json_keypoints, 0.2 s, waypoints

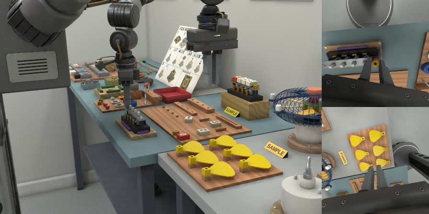R 450 -350 1073, 0 0 -100, -100 -7 0, 8. L 328 57 927, 0 0 -100, 25 97 0, 19. Base. Camera 68 -1175 1274, 28 92 -28, 95 -30 -3
{"right": {"points": [449.7, -350.6, 1193.4, 463.8, -349.5, 1073.4, 435.7, -351.4, 1073.4]}, "left": {"points": [327.8, 56.6, 1046.9, 332.6, 75.7, 927.0, 323.1, 38.0, 926.9]}, "base": [0.0, 0.0, 0.000]}

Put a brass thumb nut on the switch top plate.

{"right": {"points": [450.0, -350.6, 1193.3, 464.5, -349.5, 1073.3, 435.5, -351.5, 1073.3]}, "left": {"points": [328.1, 55.9, 1046.1, 330.8, 66.2, 926.1, 325.3, 46.6, 926.1]}}
